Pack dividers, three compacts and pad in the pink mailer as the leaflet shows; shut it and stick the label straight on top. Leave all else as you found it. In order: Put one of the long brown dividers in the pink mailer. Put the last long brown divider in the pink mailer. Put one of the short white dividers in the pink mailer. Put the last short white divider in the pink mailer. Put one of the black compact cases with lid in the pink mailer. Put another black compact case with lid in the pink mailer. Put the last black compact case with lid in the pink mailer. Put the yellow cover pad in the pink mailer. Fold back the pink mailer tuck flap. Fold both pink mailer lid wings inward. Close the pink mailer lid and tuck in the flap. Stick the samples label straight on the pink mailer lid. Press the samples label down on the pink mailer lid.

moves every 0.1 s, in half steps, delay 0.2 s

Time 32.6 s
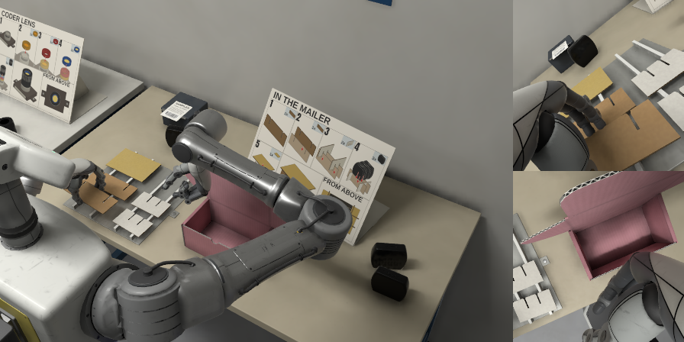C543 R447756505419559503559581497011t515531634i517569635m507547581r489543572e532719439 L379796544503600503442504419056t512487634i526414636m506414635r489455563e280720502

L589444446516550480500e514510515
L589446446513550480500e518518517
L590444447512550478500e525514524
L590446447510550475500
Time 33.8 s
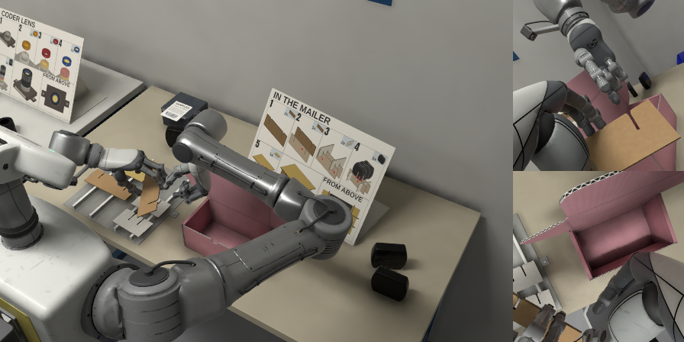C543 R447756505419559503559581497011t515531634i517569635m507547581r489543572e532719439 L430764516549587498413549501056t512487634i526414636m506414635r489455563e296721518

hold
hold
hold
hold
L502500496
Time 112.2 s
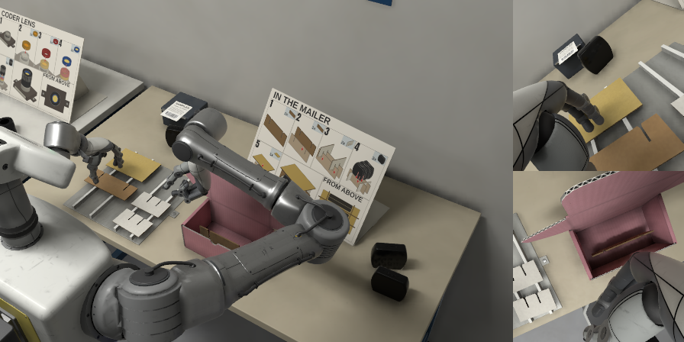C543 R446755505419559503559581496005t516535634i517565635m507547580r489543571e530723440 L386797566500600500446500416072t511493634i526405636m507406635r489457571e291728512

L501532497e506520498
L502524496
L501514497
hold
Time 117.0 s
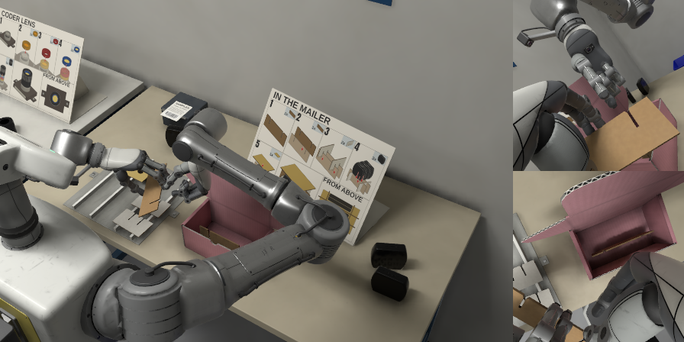C543 R447755505419559503559581497005t516535634i517565635m507547580r489543571e530723440 L431764515550586498414550504057t513486634i526414635m507413635r489455563e297724518

R486506497504498500500t499497500i499504501
R475516497t499496500i499505501
R468520499504498500500i499504500
R471518499504500500500t500499500
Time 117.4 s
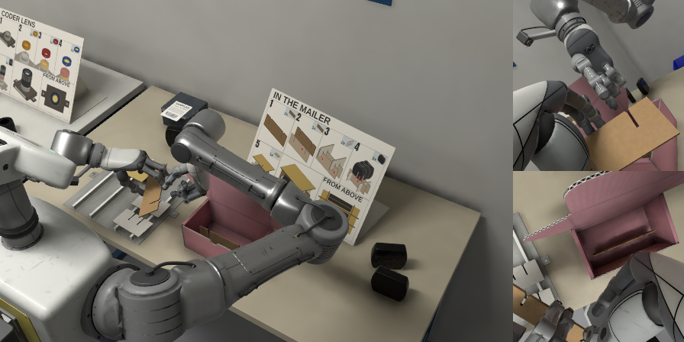C543 R445756505419559503559581498007t516534634i517567636m507547580r489543571e530724440 L431764515550586498414550504057t513486634i526414635m507413635r489455563e297724518

R475516497
R479514497
hold
hold
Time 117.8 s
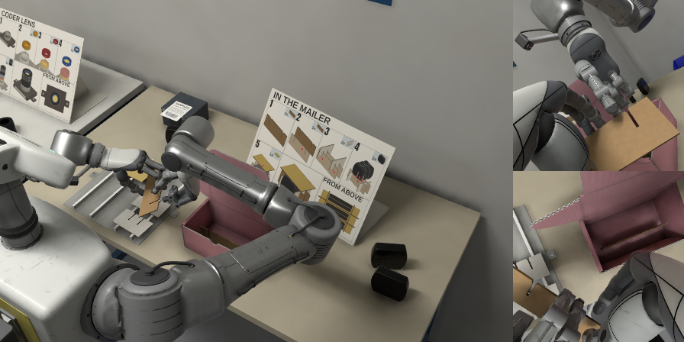C543 R439761505420559504559581500010t515532634i516569635m507547580r489543571e527727442 L431764515550586498414550504057t513486634i526414635m507413635r489455563e297724518

R501498497
hold
Rt500503500i500499500
Rt501506500i501496500
hold
Rt501505500i500496500
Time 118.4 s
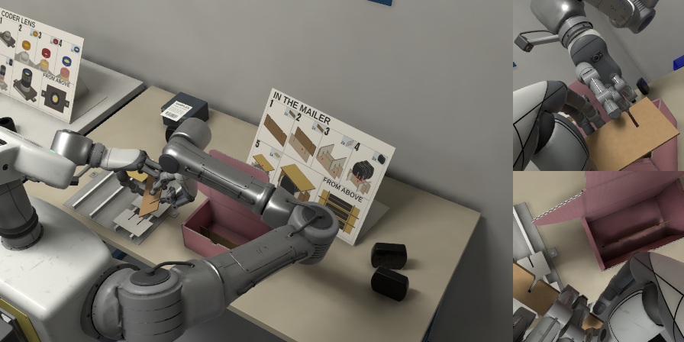C543 R438761505420559504559581500009t516533634i516569635m507547580r489543571e526728443 L431764515550586498414550504057t513486634i526414635m507413635r489455563e297724518

Rt501505500i500496500
Ri500496500
Rt501505500i501495500
Rt501504500i501495500
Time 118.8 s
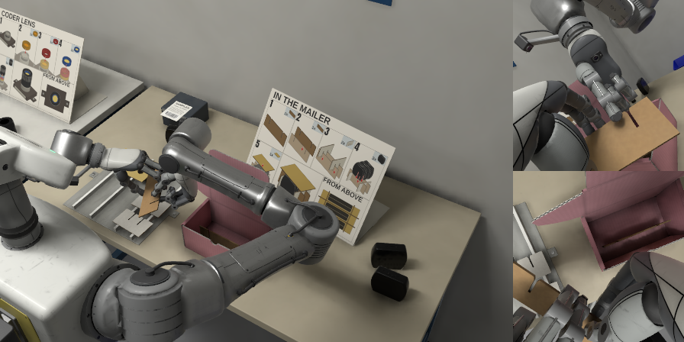C543 R438761505420559504559581500000t517540635i517563635m507547580r489543571e526728443 L431764515550586498414550504057t513486634i526414635m507413635r489455563e297724518

Rt501504500i501495500
Rt500502499i500498499
Rt501506498i501494498m500500499r500500499
Rt501510496i501491496m500500496r500500497
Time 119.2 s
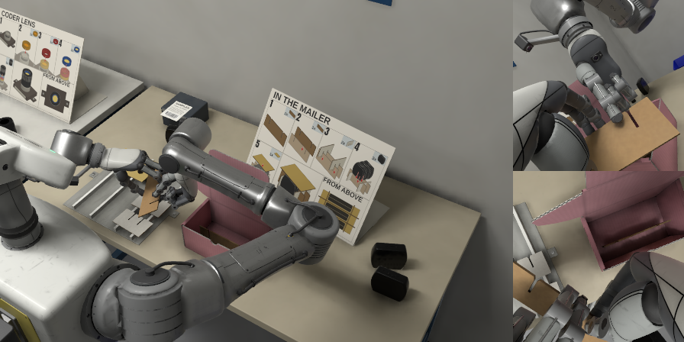C543 R438761505420559504559581500000t517543635i518560636m507547580r489543571e526728443 L431764515550586498414550504057t513486634i526414635m507414635r489455563e297724518

Rt501512496i502489496
Rt501511496m500500497r500500497
Rt501511496i502489496m500500497r500500497
Rt501511496m500500497r500500497
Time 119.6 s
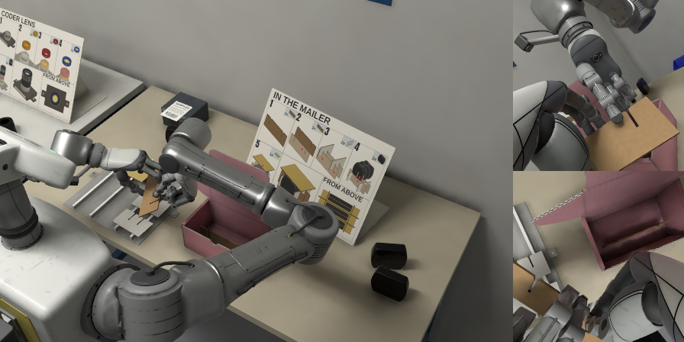C543 R438761505420559504559581500000t518544634i518559635m507547577r489543568e526728443 L431764515550586498414550504057t513486634i526414635m507414635r489455563e297724518

Rt501511496m500500497r500500497
Rt501511496m500500497r500501497 Lt501495500i499502500m500502500
Rt501511496m500500497r500501497 Lt500498500i500501500m500501500
Rt501511496m500500497 Lt500501500i501500500m500499500
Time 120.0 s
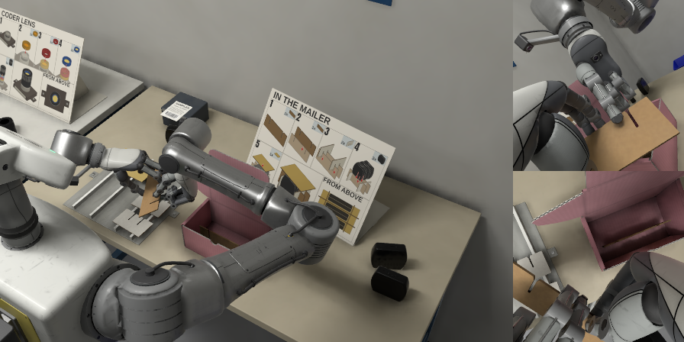C543 R438761505420559504559581500000t518545634i518559635m507547573r489544564e526728443 L431764515550586498414550504057t513486634i526414635m507414635r489455563e297724518

Rt501510496m500500497r500501498 Li500499500
Rt501510496m500501498 Lt500501500i500499500m500499500
Rt501511496m500501498r500501499 Lt500501500i500499500m500499500
Rt501511497r500502499 Lt500503500i500497500m500497500
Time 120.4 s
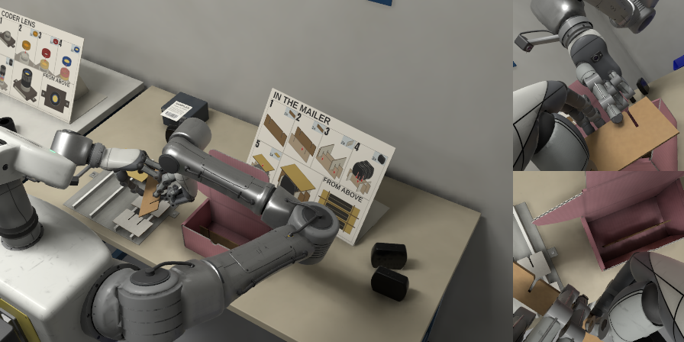C543 R438761505420559504559581500000t518544634i518559635m507547569r489545561e526728443 L431764515550586498414550504059t512488634i526412636m507412635r489455563e297724518

Rt501511497 Lt499506500i500493500m500494500r500501502
Rt501511496 Lt499504500i500494500r500501505
Lr500501506
Rt501511496 Lr500501505
